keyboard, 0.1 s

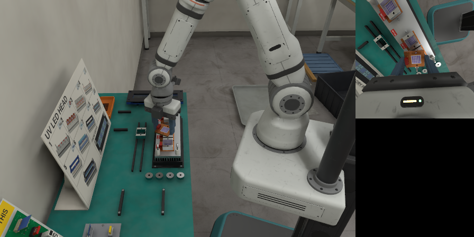R -52 679 824, 2 100 6, 90 1 -45, 51. Base. Camera 1600, 0 61 79, 100 1 0

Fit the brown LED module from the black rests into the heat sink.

> d2 w23 k1 q6 x5
